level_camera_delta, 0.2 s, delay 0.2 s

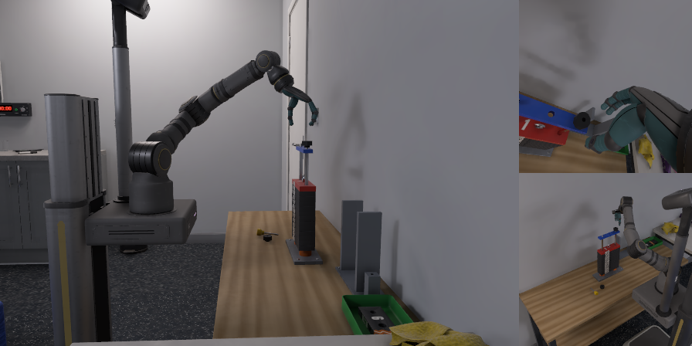R 131 -3 1244, 0 100 0, 94 0 -35, 51, tips 13 7 104, 20 71 105, 5 71 105. Base. Camera 438, 0 13 99, 100 0 0

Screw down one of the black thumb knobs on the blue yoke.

R502499498501498499501t500500500i500500500m500500500
